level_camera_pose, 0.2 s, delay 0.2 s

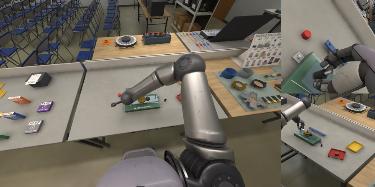R -90 572 344, 0 100 0, -14 0 99, 23, tips 12 22 105, 20 57 105, 5 57 105, -9 34 54. Base. Head -8 55. Camera 1450, 0 82 57, 100 0 0
R477643336500600500486500599023t500500500i500500500m500500500r500500500 B500500500 E500500

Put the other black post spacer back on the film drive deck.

R478639336500600500486500599028t500497500i500502500m501503500r500500501 E500499
